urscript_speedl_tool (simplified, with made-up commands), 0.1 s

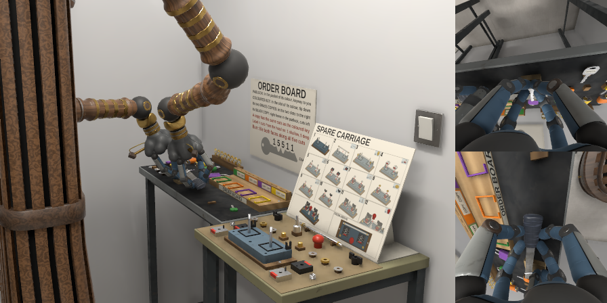R -108 557 1937, 30 93 19, -90 21 39, 36, tips 0 -30 175, 26 8 175, 4 26 177, -25 -6 176. L -191 561 2049, 43 90 13, -82 32 48, 10, tips 0 9 179, 11 -2 179, -1 -20 180, -21 1 180. Base. Camera 598, 0 23 97, 100 0 0

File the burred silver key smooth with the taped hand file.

right: speedl(in_tool([-0.004, 0.011, -0.002, 0.00, 0.00, 0.00]), a=5)
right: rq_move(227)
right: set_thumb([0.000, 0.000, 0.000])
right: set_index([0.000, 0.000, 0.000])
right: set_middle([0.000, 0.000, 0.000])
right: set_ring([0.000, 0.000, 0.000])
left: speedl(in_tool([-0.003, 0.007, 0.002, 0.00, 0.00, 0.00]), a=5)
left: rq_move(255)
left: set_thumb([0.000, 0.000, 0.000])
left: set_index([0.000, 0.000, 0.000])
left: set_middle([0.000, 0.000, 0.000])
left: set_ring([0.000, 0.000, 0.000])
set_base([0.000, 0.000, 0.00])
